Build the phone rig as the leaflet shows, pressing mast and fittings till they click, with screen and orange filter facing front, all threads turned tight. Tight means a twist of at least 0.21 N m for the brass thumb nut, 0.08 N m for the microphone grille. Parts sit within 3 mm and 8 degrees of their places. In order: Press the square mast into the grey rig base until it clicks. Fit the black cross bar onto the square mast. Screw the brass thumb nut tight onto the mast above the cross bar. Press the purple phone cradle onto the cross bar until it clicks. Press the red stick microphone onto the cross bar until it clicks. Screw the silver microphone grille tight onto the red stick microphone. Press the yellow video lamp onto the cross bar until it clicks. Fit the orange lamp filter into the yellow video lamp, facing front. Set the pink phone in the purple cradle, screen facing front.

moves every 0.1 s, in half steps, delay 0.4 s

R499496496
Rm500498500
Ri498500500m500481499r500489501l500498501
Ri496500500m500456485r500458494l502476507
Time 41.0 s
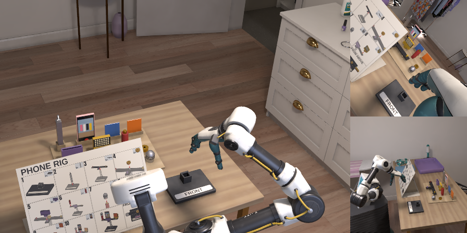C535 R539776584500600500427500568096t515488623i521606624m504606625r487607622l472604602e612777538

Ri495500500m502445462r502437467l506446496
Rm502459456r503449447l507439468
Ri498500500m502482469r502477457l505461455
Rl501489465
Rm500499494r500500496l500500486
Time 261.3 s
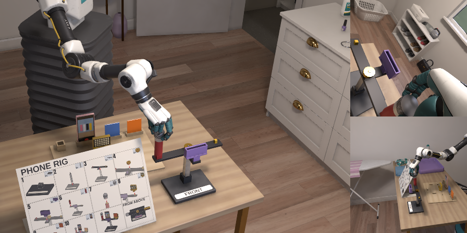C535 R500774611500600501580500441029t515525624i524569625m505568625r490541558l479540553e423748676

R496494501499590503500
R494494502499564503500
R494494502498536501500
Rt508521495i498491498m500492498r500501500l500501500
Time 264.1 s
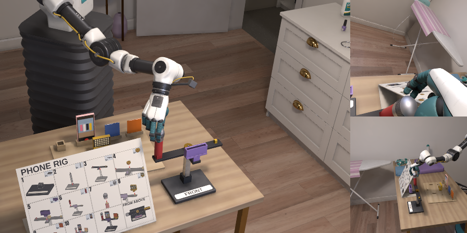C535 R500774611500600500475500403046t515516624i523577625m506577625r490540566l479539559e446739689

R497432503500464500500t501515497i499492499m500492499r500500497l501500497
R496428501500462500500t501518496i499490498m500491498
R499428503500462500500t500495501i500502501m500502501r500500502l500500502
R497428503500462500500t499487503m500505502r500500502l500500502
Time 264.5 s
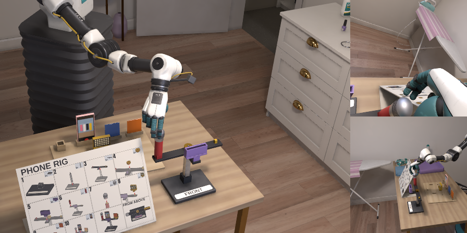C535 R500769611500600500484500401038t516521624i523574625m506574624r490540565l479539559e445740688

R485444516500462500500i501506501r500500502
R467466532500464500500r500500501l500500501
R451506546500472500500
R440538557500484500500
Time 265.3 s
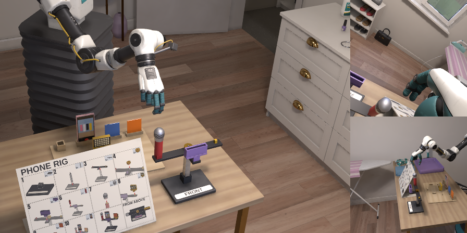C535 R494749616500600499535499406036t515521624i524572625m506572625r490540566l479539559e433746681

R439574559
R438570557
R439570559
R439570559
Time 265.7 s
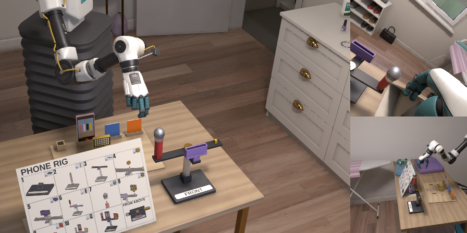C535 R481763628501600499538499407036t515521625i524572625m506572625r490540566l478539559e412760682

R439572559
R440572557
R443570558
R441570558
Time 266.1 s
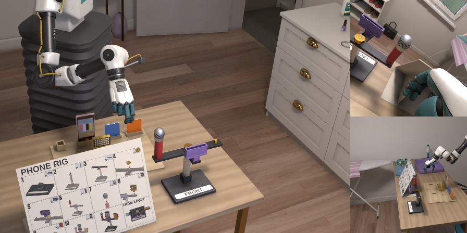C535 R468778640501600499538499407036t515521625i524572625m506572625r490540566l478539559e390767686

R444568555
R447568552
R462560540
R479548523
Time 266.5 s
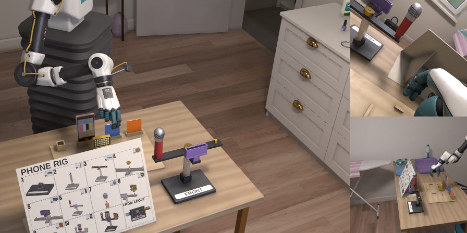C535 R455794652501600500537499407036t515521625i524572625m506572625r490540566l478539559e371771694

R493530509
hold
hold
R503498501
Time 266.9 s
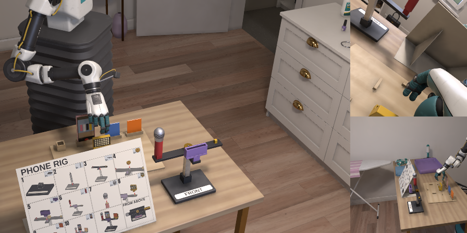C535 R444808662501600500537500407036t515521625i524572625m506572625r490540566l478539559e358773707

hold
hold
hold
R506500500
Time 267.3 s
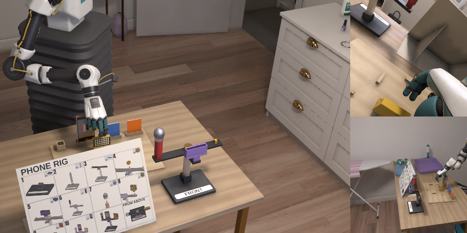C535 R443812663501600500537500407036t515521625i524572625m506572625r490540566l478539559e357773710

R508500499
hold
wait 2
R501520504501500502500
R502542506
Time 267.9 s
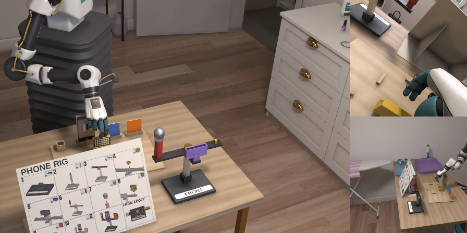C535 R443812663501600500537500407036t515521625i524572625m506572625r490540566l478539559e357774710

R502548506
R501540502
R501522502
R501508502
hold
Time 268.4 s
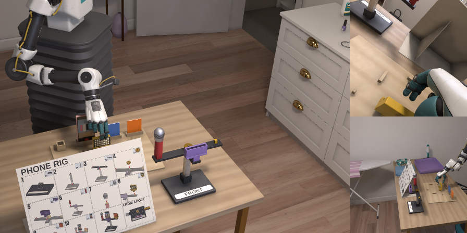C535 R443817663500600501537501407036t515521625i524572625m506572625r490540566l478539559e359775713

hold
Rt500506500i500496500m500495500
hold
Rt500506500i500496500m500495500
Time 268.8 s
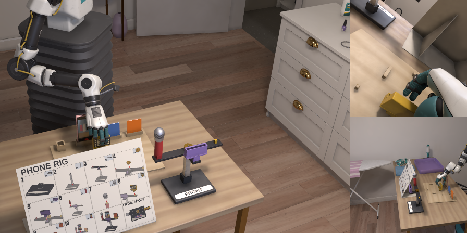C535 R443823663500600500537500407036t515521625i524572625m506572625r490540566l478539559e359776716

Rt500505500i500496500m500495500
Rt500505500i500496500m500495500
Rt500504500i500496500m500495500
Rt500504500i500496500m500495500
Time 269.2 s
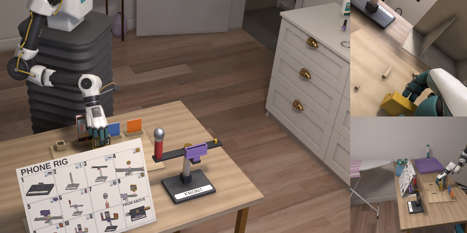C535 R443823663500600500537500407027t515526625i524569625m506568625r490540566l478539559e359776716

Rt500505500i500496500m500495500
Rt500505500i500496501m500497500
Rt500500499i500496500m500500499
Rt500504499i500499500m500497499
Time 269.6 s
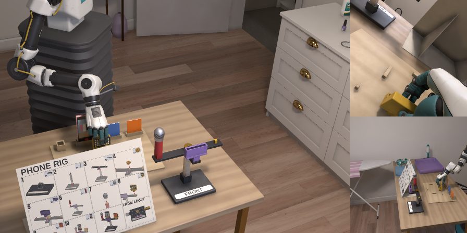C535 R443823663500600500537500407017t515531625i524564625m506562626r490540566l478539559e359776716

Rt500509497i499498498m500495498r500500499l500500499
Rt501515496i499497498m500493497r500500497l501500497
Rt501515495i499495498m500493497
R503492501r500500497l501501497
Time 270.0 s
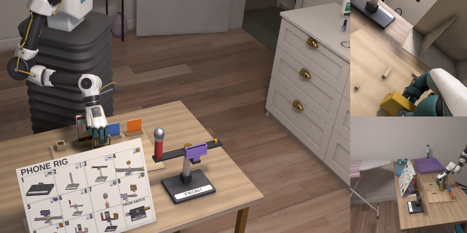C535 R443823663500600500537500407014t515532625i524561626m506561626r490540566l478539559e359776716

R503474501i499494498m500492497r500500497l501501497
R503450501t500513496
R503424501r500500497l500500498
R506404498
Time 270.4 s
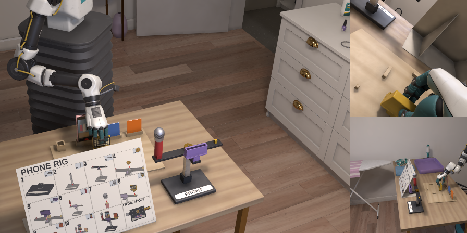C535 R443823663500600500537500407011t516534624i523561625m506560626r490540563l479539557e359776716

R516396492r500501497l500500498
R528400483
R545406472
R558416461501498502500r499501498l500501499
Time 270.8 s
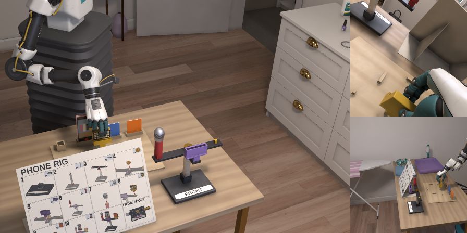C535 R443811663500600500537500407011t516534624i523561625m507560626r490540560l479540554e358774712

R569434455
R575444450
R577454450500498500500r500502499l500501499
R575456450
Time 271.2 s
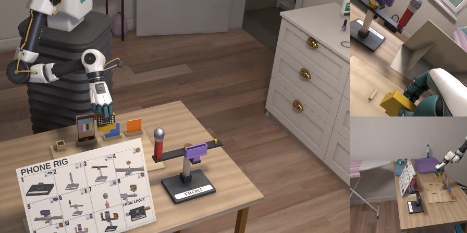C535 R450791658500600500538500407011t516534624i523561625m507560626r490541558l479540552e364771697

R570460453497498499500
R567462456
R551470466
R537478478
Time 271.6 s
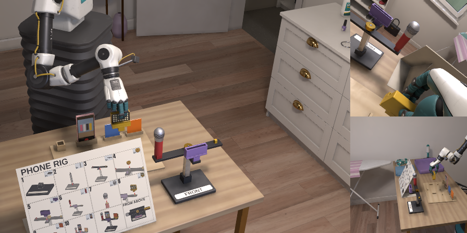C535 R465781647499600501539501408011t516534624i523561625m507560626r490542556l478541551e385771690

R517486489
hold
hold
hold
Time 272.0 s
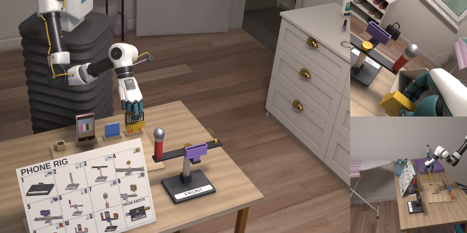C535 R478774639499600501540501408011t516534624i523561625m507560626r490543556l478542551e405768689

hold
hold
hold
R497496503
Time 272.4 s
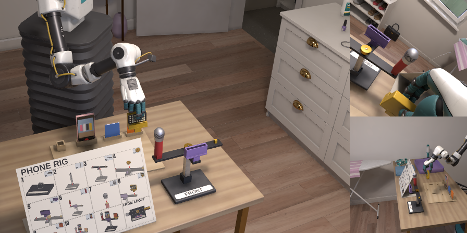C535 R479773638500600500540500408011t516534624i523561625m507560626r490543556l478542551e408767689

hold
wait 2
B502503500
B509511500
B518522500
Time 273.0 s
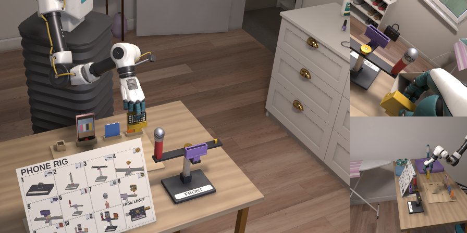C535 R479773638500600500540500408011t516534624i523561625m507560626r490543556l478542551e407767689

B526534499
B531541499
B536546500
B536547500
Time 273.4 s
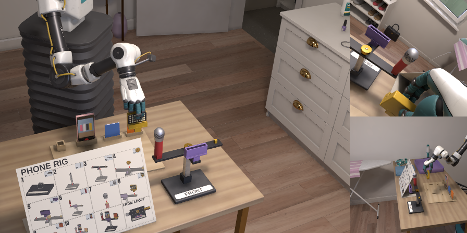C535 R480773638500600500540500408011t516534624i523561625m507560626r490543556l478542551e409767690

B533542499
B528536499
B520526500
B511514500
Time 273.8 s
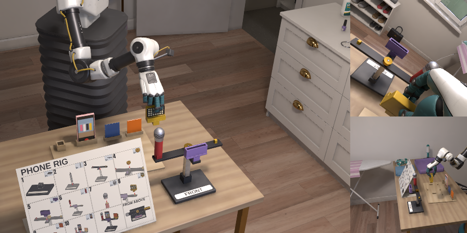C535 R498773651500600500539500408011t516534624i523561625m507560626r490543556l478542551e428768703

hold
Ri500495499
hold
hold
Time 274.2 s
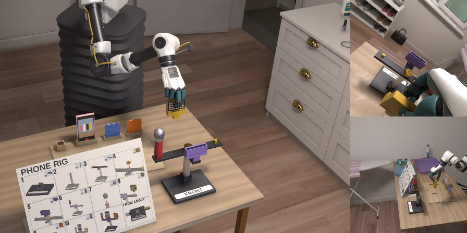C535 R515773662499600500539500408011t516534624i523561625m507560626r490543556l478542551e442767712

hold
hold
hold
hold
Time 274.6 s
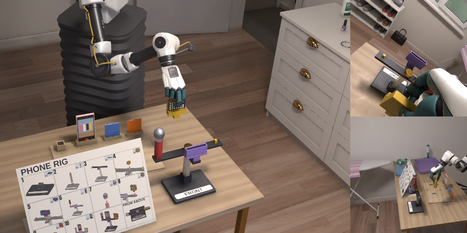C535 R514773661500600500539500408011t516534624i524561625m507560626r490543556l478542551e443767713

hold
hold
R520494490500498500500
R544494475498496501500
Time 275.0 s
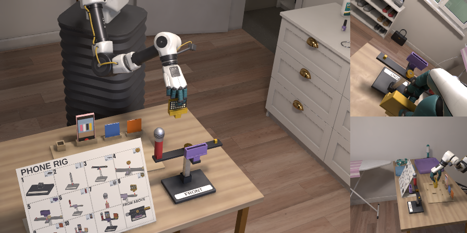C535 R516773662500600500539500408011t516534624i524561625m507560626r490543556l478542551e444767714

R569494457498496501500
R584494445498494501500
R593492440496492500500
R593492440496494500500t501513496m499491496
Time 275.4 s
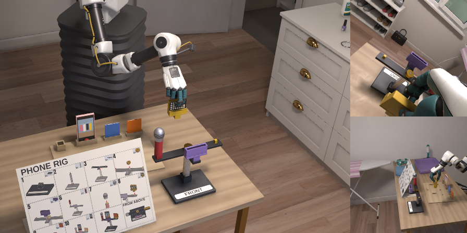C535 R517773661500600500540500408011t516534624i524561625m507560626r490543556l478542551e446767713

R584494445496494500500
R575494450495494498500
R554502463
R533516479497498499500
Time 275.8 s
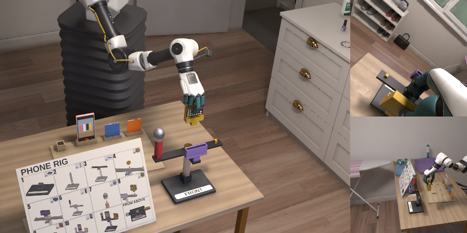C535 R534773649499600499544500410011t516534624i524561625m507560626r490543556l478542551e463759714

R514516491
hold
R499496503
hold
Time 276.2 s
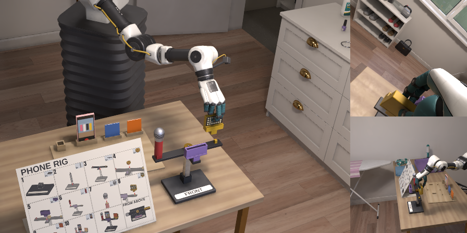C535 R550773639499600498547499412011t516534624i524561625m506560626r490543556l478542551e479744713

hold
R497500503499498496500
R497506503500494494500
R494512502
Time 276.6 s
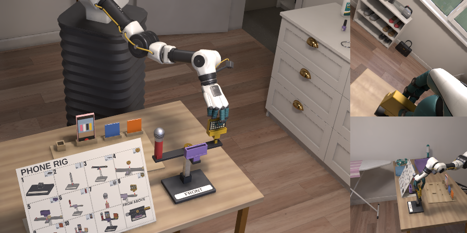C535 R551776637499600497547498412011t516534624i524561625m506560626r490543556l478542551e481742713

R496512501
R499516503
R500520504
R498516505
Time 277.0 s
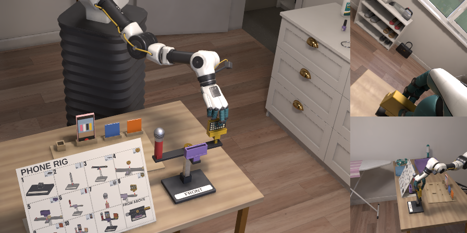C535 R552777637501600497549497413011t516534624i524561625m506560626r490543556l478542551e479744713

hold
hold
hold
hold
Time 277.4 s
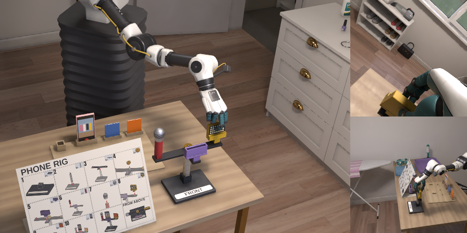C535 R551782637502600497550497413011t516534624i524561625m506560626r490543556l478542551e479745713

hold
R499500503t501516495i499493498m499490496l500500501
R499502503t502526490i498488496m499486493r500500501
R499512503t503532486i497485494m499483491
R499520503t503532485
R497526503i498485494r500500499
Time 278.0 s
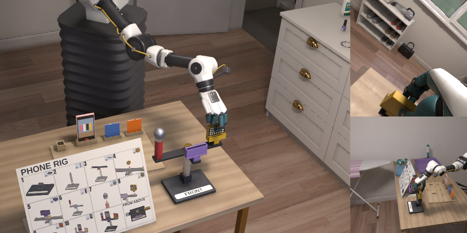C535 R551783637502600497550497413011t516534624i524561625m506560626r490543556l478542551e478745713

R497530503t503532485
hold
Rt503533484m499484492l501500499
R499514503
